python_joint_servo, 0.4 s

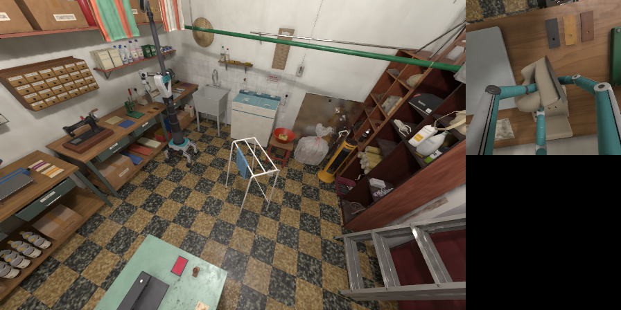R joints 57 54 -59 110 73 -99 8, 544 -299 1035, 0 1 -100, 75 66 1, 26, tips 0 -13 197, 34 18 199, -6 -3 197. Torso joints 513. Base. Camera -1255 1813 2116, 12 -71 -70, -97 -22 5
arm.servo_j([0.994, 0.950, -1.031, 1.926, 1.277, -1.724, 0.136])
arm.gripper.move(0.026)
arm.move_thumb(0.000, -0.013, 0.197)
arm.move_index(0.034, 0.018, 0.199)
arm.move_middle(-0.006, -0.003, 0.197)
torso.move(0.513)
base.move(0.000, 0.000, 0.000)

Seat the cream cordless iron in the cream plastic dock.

arm.servo_j([1.002, 0.873, -0.991, 1.815, 1.242, -1.769, 0.634])
arm.gripper.move(0.011)
arm.move_thumb(0.000, -0.003, 0.193)
arm.move_index(0.006, 0.004, 0.192)
arm.move_middle(0.011, -0.007, 0.189)
